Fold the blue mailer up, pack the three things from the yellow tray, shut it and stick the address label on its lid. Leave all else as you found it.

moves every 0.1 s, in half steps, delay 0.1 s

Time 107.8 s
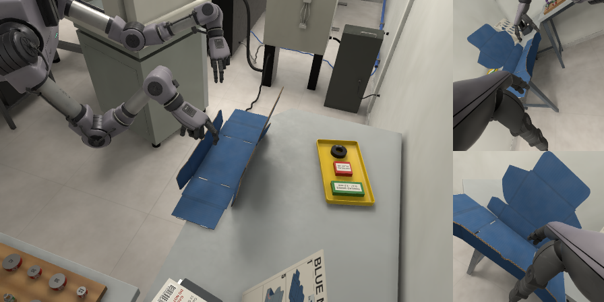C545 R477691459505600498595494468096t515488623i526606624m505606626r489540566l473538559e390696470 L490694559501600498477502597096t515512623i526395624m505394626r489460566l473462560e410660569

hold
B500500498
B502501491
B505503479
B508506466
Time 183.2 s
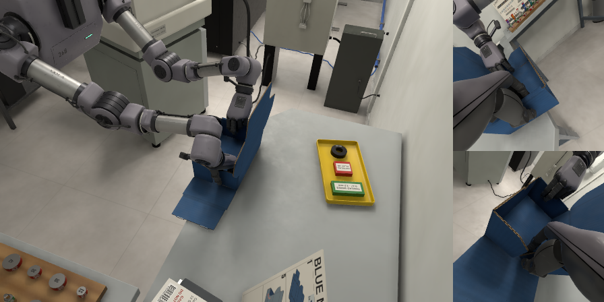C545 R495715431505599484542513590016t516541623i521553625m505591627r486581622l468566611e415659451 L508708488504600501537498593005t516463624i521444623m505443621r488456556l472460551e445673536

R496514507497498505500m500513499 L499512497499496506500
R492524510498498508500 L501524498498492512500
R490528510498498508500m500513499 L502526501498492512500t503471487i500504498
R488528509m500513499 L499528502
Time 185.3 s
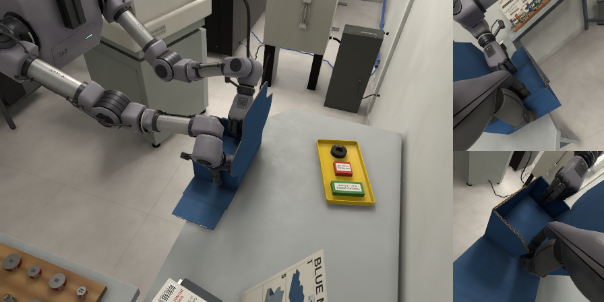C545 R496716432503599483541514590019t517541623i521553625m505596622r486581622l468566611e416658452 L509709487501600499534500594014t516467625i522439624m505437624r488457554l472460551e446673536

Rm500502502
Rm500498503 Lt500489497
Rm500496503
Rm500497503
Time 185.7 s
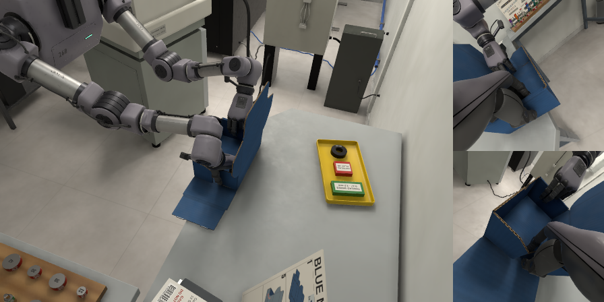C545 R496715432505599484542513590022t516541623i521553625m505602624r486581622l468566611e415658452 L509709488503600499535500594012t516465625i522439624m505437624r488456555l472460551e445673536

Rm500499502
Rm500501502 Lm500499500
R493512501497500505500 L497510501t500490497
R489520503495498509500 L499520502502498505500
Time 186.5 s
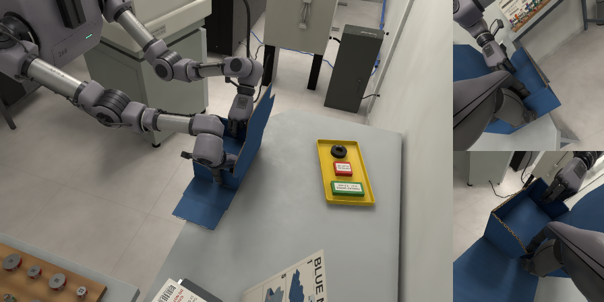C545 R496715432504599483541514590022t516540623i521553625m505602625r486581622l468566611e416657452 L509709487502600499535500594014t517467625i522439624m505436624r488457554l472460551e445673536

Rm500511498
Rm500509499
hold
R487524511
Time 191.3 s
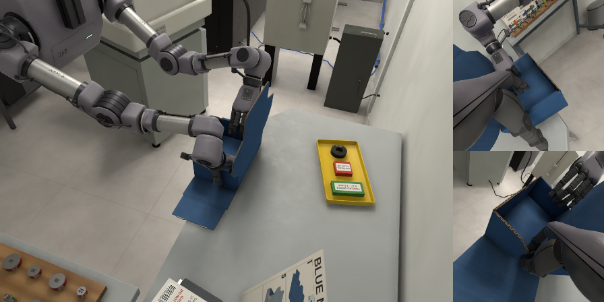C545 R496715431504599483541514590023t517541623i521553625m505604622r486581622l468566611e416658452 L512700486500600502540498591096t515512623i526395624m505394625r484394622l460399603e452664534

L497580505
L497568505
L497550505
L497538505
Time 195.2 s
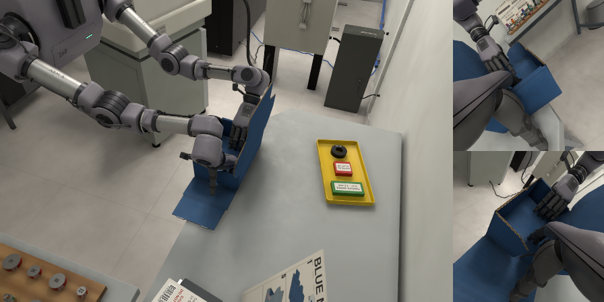C545 R495715431503599483541514590096t515488623i526605624m505607625r484606622l460605602e415658451 L513717486499600496542504591096t515512623i526394624m505394625r484394622l460398603e452666536

R490456510505502498500l500502498
R494424499508502493500m500495501l501497502
R493416492510504490500m500489502l501496503
R481434485513508489500m500489502l501497502 Lm500508503
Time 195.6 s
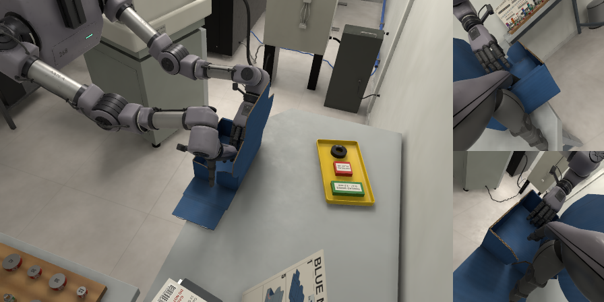C545 R495703433507599489542507590096t515488623i526605624m505615624r484606622l460604602e414661452 L513717487499600496542504591096t515512623i526394624m505391625r484394622l460398603e452666537

R464458474516512491500 Lm500508503
R446486457520518493500
R432504445523524492500m500499500 Lm500509503
R423514440524526493500
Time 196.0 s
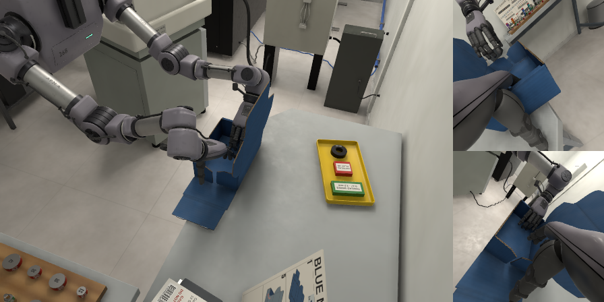C545 R487696427514599500552492585096t515488623i526605624m505607625r484606622l460602603e407669446 L513717486499600496542504591096t515512623i526394624m505392625r484394622l460398603e452666536

R423516440524526493500
R423518440523526492500 Lm500508503
R426516444523526492500 Lm500509503
R426516444524526493500
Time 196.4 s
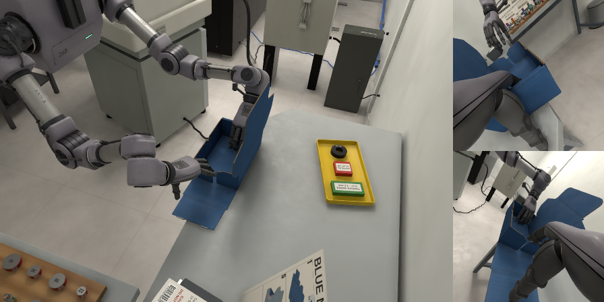C545 R471698415522597513567475570096t515488623i526605624m505607625r484606622l460602603e386681433 L513717486499600496542504591096t515512623i526394624m505393625r484394622l460398603e452666536

R426516444523526492500
R447510460515518494500
hold
R496502500503500499500 Lm500508504
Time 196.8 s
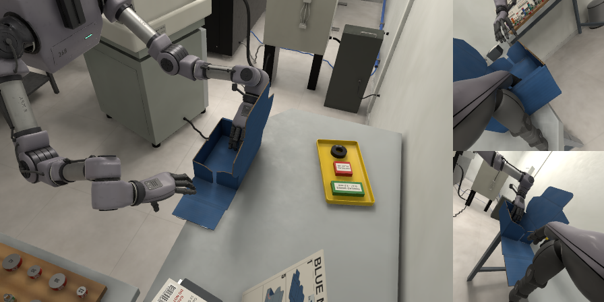C545 R460700405529593521575464555096t515488623i526605624m505607625r484606622l460602603e364685422 L513717486499600496541504591096t515512623i526394624m505394624r484394622l460398603e452666536

hold
hold
L490532506
Lm500509504
hold
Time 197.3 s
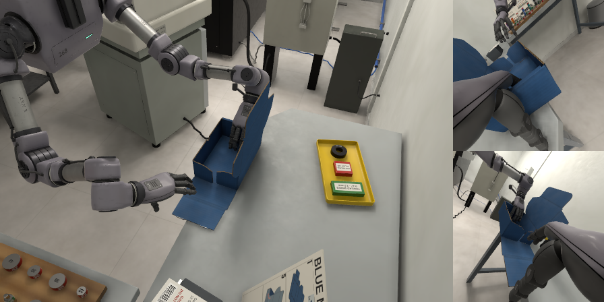C545 R460701406529593522575463555096t515488623i526605624m505607625r484606622l460602603e363685421 L513717486499600496542504591096t515512623i526394624m505393625r484394622l460398603e451666536

R494502499
hold
Lm500510504
hold
hold
hold
Lm500510504
hold
Lm500511504
hold
hold
hold
hold
hold
hold
Lm500511504
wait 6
Lm500512503
hold
hold
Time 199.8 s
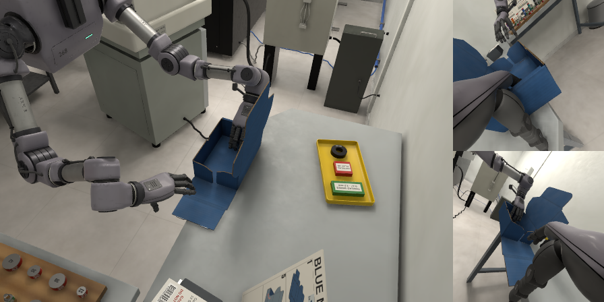C545 R459701405529593522575463555096t515488623i526605624m505607625r484606622l460602603e363685421 L513717486499600496542504591096t515512623i526394624m505393625r484394622l460398603e451666536

R497502501
hold
Lm500511504
R496502500
hold
Lm500511504
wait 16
Lm500511503
hold
hold
Rr500499500
Rr502479500l502492504
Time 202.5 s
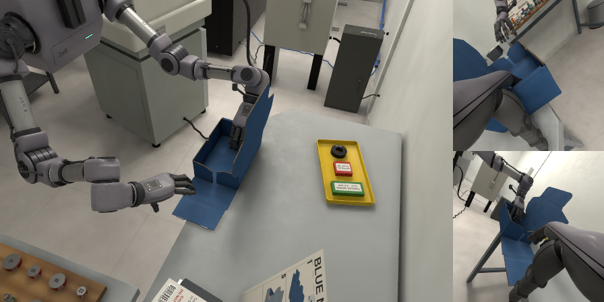C545 R460701405529593522575463555096t515488623i526605624m505607625r484606622l460602603e363685421 L513717486499600496542504591096t515512623i526394624m505394625r484394622l460398603e451666536

Rr504448486l508464505 Lm500511504
Rr505438456l512440486
Rr503458447l510447459
Rr500485459l505471455
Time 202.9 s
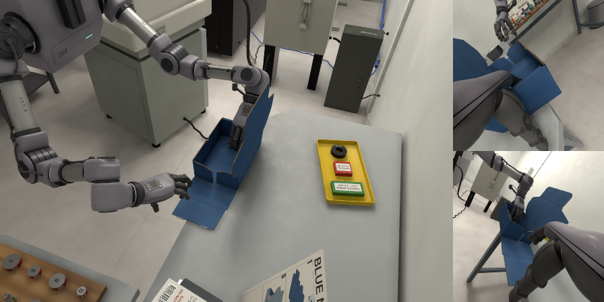C545 R460701405529593522575463555096t515488623i526605624m505607625r488555607l468565608e363685421 L513717486499600496542504591096t515512623i526394624m505393625r484394622l460398603e451666536

Rr500501486
Rr500500495l500500489
Rt512505501r500498495l500498496
Rt515509502r500499495l500500495
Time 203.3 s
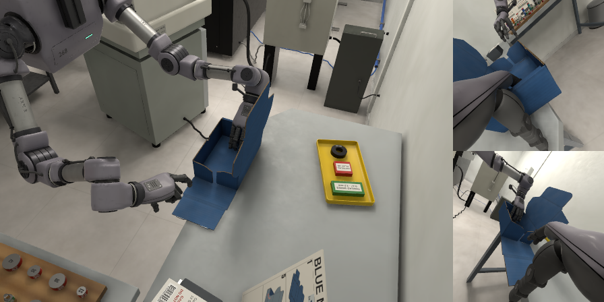C545 R460701405529593522575463555096t515488623i526605624m505607625r489541568l473537563e363685421 L513717486499600496542504591096t515512623i526394624m505393625r484394622l460398603e451666536

Rt515512501r500499495l500500495
Rt514514499r500499495l500500495
Rt513513498r500498496l500500496
Rt513511497l500500498
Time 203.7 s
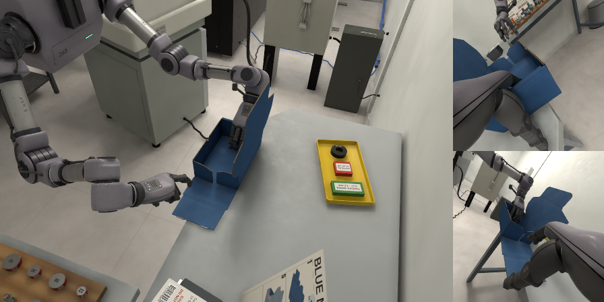C545 R460701405529593522575463555090t532500625i526605624m505607625r489539561l473536556e363685421 L513717486499600496542504591096t515512623i526394624m505393625r484394622l460398603e451666536

Rt512506497
Rt512504497
Rt512502496
Rt512501496
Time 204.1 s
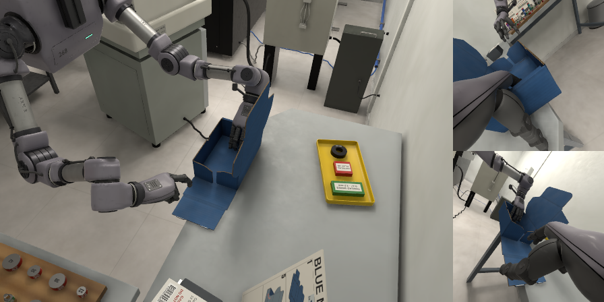C545 R460701405529593522575463555080t549511621i526605624m505607625r489538559l473536554e363685421 L513717486499600496542504591096t515512623i526394624m505393625r484394622l460398603e451666536

Rt511501495
Rt511501495
Rt511502495
R493506501501502498500t511502495
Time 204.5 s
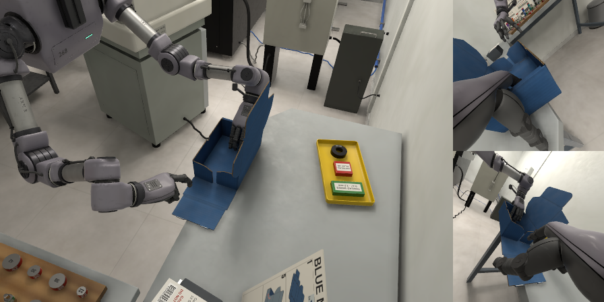C545 R460701405529593522575463555078t563513615i526605624m505607625r489538559l473536554e363685421 L513717486499600496542504591096t515512623i526394624m505393625r484394622l460398603e451666536

R471524503505512491500t511502494
R446544507509522484500t510502493
R435552510511526481500t507502495 Lm500512504
R435552510510528478500
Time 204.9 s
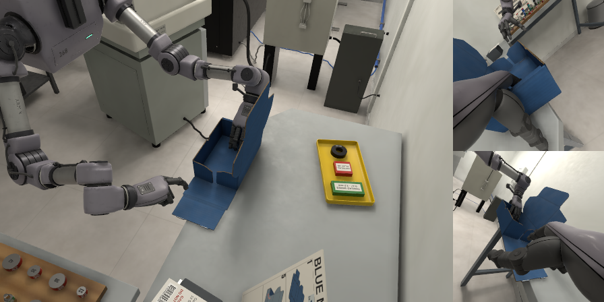C545 R455705406537590522577457548076t577515608i526605624m505607625r489538559l473536554e351687421 L513717486499600496542504591096t515512623i526394624m505393625r484394622l460398603e451666536

R439550508510528478500
R439554508510526478500
R451566505511524476500
R468578501509522475500
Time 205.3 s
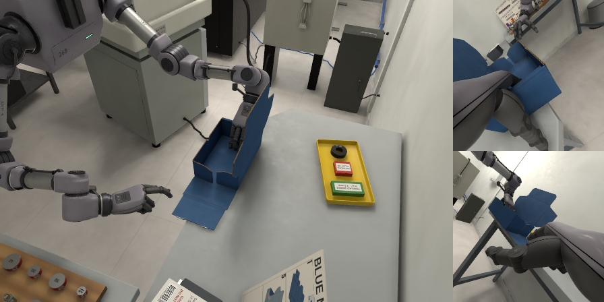C545 R443716408556581519576441528075t581516605i526605624m505607625r489538559l473536554e324687423 L513717486499600496542504591096t515512623i526394624m505393625r484394622l460398603e451666536

R487590495507518474500
R503594490506514476500
R530564491504510484500
R553522499501504494500
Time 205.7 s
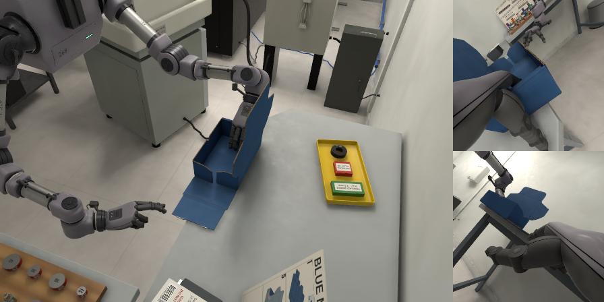C545 R440735407572567514566426513075t581516605i526605624m505607625r489538559l473536554e323691429 L513717486499600496542504591096t515512623i526394624m505394625r484394622l460398603e451666536

R561506501
R554496502500500500500
R533476502499500497500
R510454503500502496500
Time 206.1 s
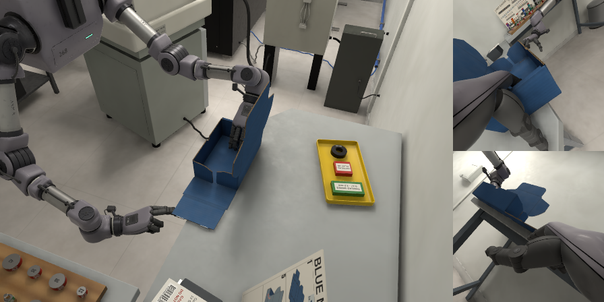C545 R453737407575565514564424511075t581516605i526605624m505606625r489537559l473536554e337695432 L513717486499600496542504591096t515512623i526394624m505393625r484394622l460398603e451666536

R500444504502500496500
R501438507501496498500
R508434511498494499500
R514434517500494500500
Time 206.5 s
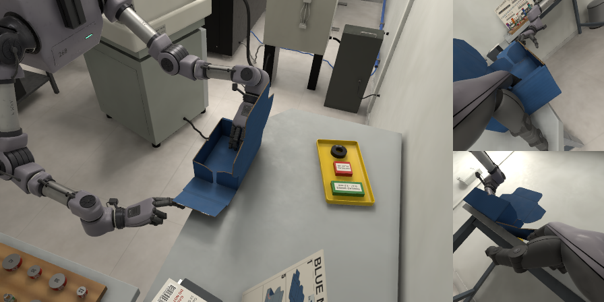C545 R456725408577563515562422511074t581516605i526605624m505606625r489537559l473536554e335694432 L513717486499600496542504591096t515512623i526394624m505393625r484394622l460398603e451666536

R523440524m500501499
R531444531
R538450539501508498500i500503499
R540460544499516497500m500500501
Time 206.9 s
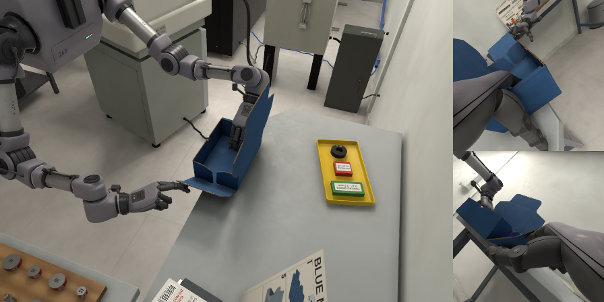C545 R461711413576563517561422513074t581516605i526604625m505607625r489537559l473536554e337696434 L513717486499600496542504591096t515512623i526394624m505394625r484394622l460398603e451666536

R533470557499522497500i500504499 Lm500511503
R527478563499528497500i500504499
R521488562500528496500
R519494553500524496500i500503499
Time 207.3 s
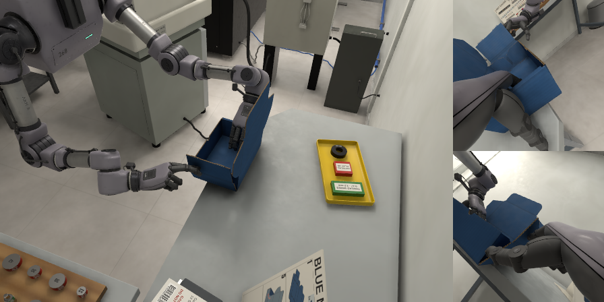C545 R470704423579561504561421503075t581516605i526606624m505607626r489537559l473536554e346703457 L513717486499600496542504591096t515512623i526394624m505394625r484394622l460398603e451666536

R510498533498514499500i500499501 Lm500511504
R500502512i499495502
hold
R496504500500500500500i499495502
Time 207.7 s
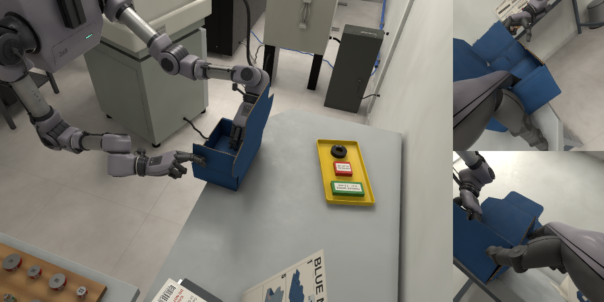C545 R473702430580560495559420497075t581516605i526606624m505607626r489538559l473536554e351703474 L513717486499600496542504591096t515512623i526394624m505393625r484394622l460398603e451666536

Ri500496501
R499502502i500499501
R516500500i500502500
R532498499
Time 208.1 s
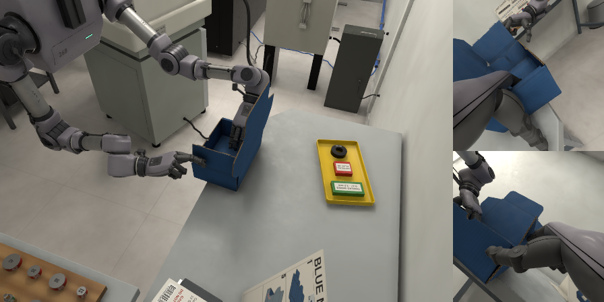C545 R473702430580559495559420496072t581516605i525601626m505607626r489538559l473536554e351703474 L513717486499600496542504591096t515512623i526394624m505394625r484394622l460398603e451666536

R532496513501492503500i501507498 Lm500511503
R526498528501482507500i500504499
R523506529500476513500i500501500
R524512522498472520500i500497501
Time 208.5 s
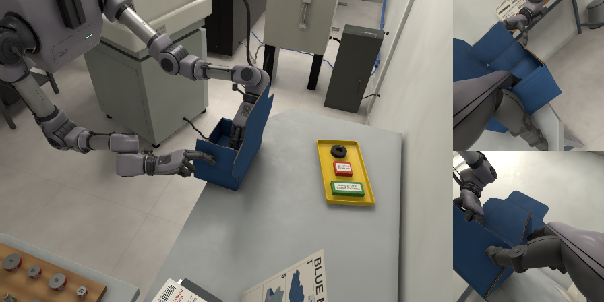C545 R480702432579561500561421500075t581516605i526605624m505607626r489537559l473536554e359702472 L513717486499600496542504591096t515512623i526394624m505394625r484394622l460398603e451666536

R519518515496474525500
R517520511495476529500
R514522508494478531500i500496501 Lm500509504
R510524508493480533500i499495502
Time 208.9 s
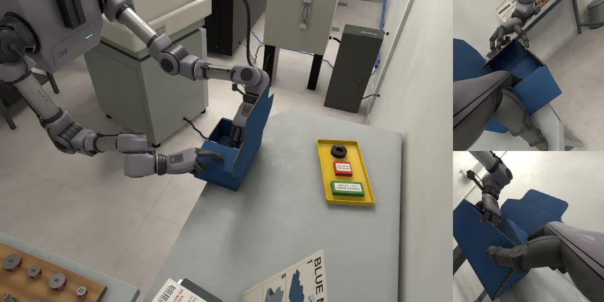C545 R485705436566574513572432514074t581516605i526604625m505607626r489537559l473536554e368700466 L513717486499600496542504591096t515512623i526394624m505394625r484394622l460398603e451666536

R498524508493478530500
R486522508491474525500i499495502m500499500
R482512499491470520500i500498501m500497500
R485506494493468517500i500502499m500495500
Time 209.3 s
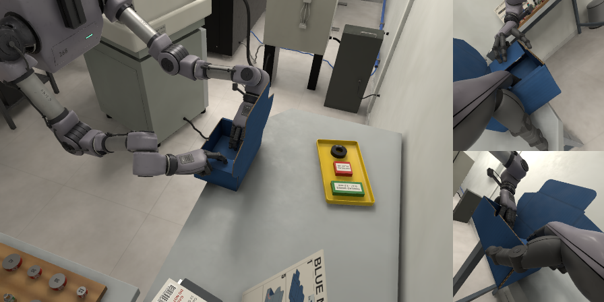C545 R485710438547586518581450531074t581516605i525601626m505609625r489537559l473536554e376696461 L513717486499600496542504591096t515512623i526394624m505393625r484394622l460398603e451666536

R490504492492466514500i501507497m500494500
R496500491491464513500i501509497m500492501r500500499
R500498488492464514500i500502499m500490501
R499498490493468512500i500497501m500489502r500501500
